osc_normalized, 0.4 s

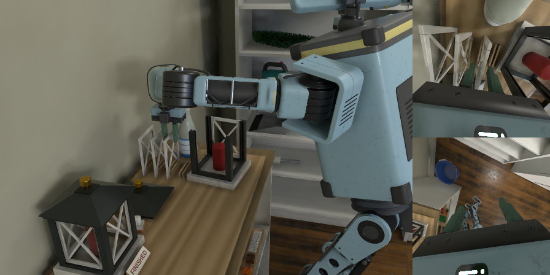R 301 -503 339, 0 0 -100, -50 -87 0, 77. L 561 279 145, 0 0 -100, -90 -43 0, 26. Base. Camera -410 1116 783, 62 -65 -45, -74 -67 -5

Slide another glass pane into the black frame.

[0.000, 0.000, 0.000, 0.000, 0.000, 0.000, -0.39, 0.003, 0.001, 0.000, 0.000, 0.000, -0.014, 1.00, 0.000, 0.000, 0.000]
